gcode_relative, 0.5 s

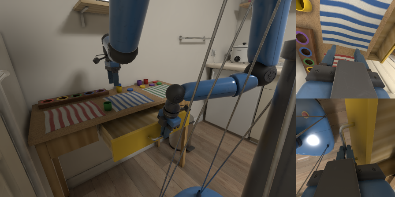R 277 -3 689, 26 -2 -97, 97 1 26, 10. L 630 84 882, 0 0 -100, -100 0 0, 60. Base. Camera -130 374 1078, 77 -54 -36, -58 -82 -2

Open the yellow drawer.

T1 G91 G1 X-13.1 Y0.0 Z0.1 A-0.1 B2.1 C0.1 S7.3
